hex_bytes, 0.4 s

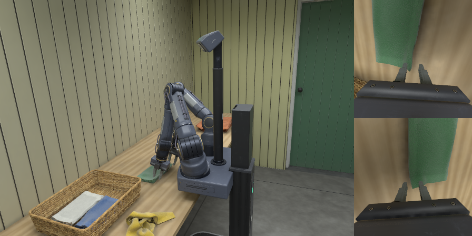R -74 767 1586, -27 96 12, -88 -30 38, 30. L -160 767 1401, -27 96 12, 88 29 -39, 30. Base. Camera 1612, -1 28 96, 100 5 0

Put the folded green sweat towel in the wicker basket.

81F8806A29BE7D68599FC83376B6A663C8178429D6800800800
